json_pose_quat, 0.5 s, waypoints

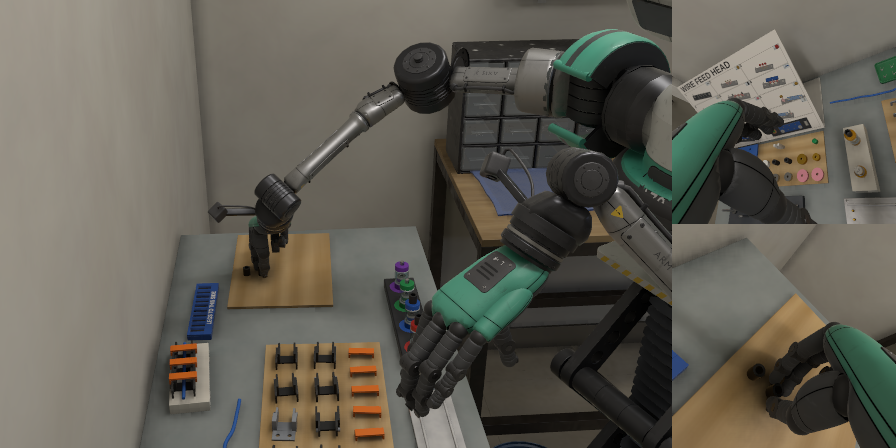R 486 -559 23, 1 -1 -100, -21 -98 0, 8, tips 15 33 125, 23 58 126, 7 53 126, -10 40 66, -21 40 59. L 564 192 321, 0 0 -100, -100 0 0, 96, tips 15 12 123, 21 -106 124, 4 -106 125, -13 -107 122, -28 -104 102. Base. Camera 958 721 827, -39 -79 -47, -90 44 0
{"right": {"position": [0.486, -0.559, 0.023], "rotation": [0.002, 0.995, -0.104, 0.004], "gripper": 0.008, "thumb": [0.015, 0.033, 0.125], "index": [0.023, 0.058, 0.126], "middle": [0.007, 0.053, 0.126], "ring": [-0.010, 0.040, 0.066], "little": [-0.021, 0.040, 0.059]}, "left": {"position": [0.564, 0.192, 0.321], "rotation": [0.001, 0.707, -0.707, 0.000], "gripper": 0.096, "thumb": [0.015, 0.012, 0.123], "index": [0.021, -0.106, 0.124], "middle": [0.004, -0.106, 0.125], "ring": [-0.013, -0.107, 0.122], "little": [-0.028, -0.104, 0.102]}, "base": [0.000, 0.000, 0.000]}

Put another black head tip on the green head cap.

{"right": {"position": [0.483, -0.555, 0.057], "rotation": [0.002, 0.994, -0.106, 0.003], "gripper": 0.000, "thumb": [0.016, 0.041, 0.123], "index": [0.023, 0.053, 0.125], "middle": [0.007, 0.054, 0.125], "ring": [-0.010, 0.040, 0.062], "little": [-0.021, 0.040, 0.056]}, "left": {"position": [0.564, 0.191, 0.321]}}
